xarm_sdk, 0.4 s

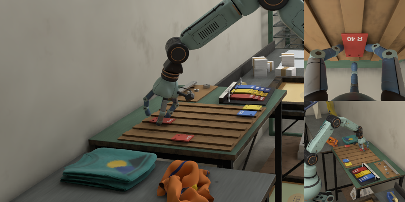R 587 188 28, 34 0 -94, 48 86 17, 61, tips 0 -38 146, 34 19 146, -33 19 146. Base. Camera -177 1688 559, 45 -85 -27, -89 -45 -7
arm.set_servo_cartesian([586.6, 187.8, 27.9, 169.6, 17.1, 147.9])
arm.set_gripper_position(364)
arm.move_thumb(0.0, -38.4, 146.5)
arm.move_index(33.6, 19.2, 146.5)
arm.move_middle(-33.0, 19.2, 146.3)
base.move(0.0, 0.0, 0.0)

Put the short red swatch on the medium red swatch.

arm.set_servo_cartesian([587.0, 188.1, 27.2, 169.4, 17.1, 147.9])
arm.set_gripper_position(236)
arm.move_thumb(0.0, -33.3, 145.6)
arm.move_index(28.0, 15.9, 145.6)
arm.move_middle(-27.2, 15.8, 145.8)
base.move(-0.1, -0.2, 0.0)
